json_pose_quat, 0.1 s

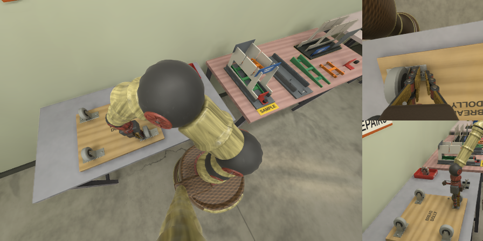R 337 357 53, 0 -7 -100, 0 100 -7, 13. Camera 33 178 799, 41 -13 -91, -29 -96 0
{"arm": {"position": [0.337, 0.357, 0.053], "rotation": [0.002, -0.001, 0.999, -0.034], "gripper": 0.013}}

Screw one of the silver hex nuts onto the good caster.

{"arm": {"position": [0.338, 0.357, 0.054], "rotation": [0.016, 0.258, 0.966, -0.033], "gripper": 0.000}}
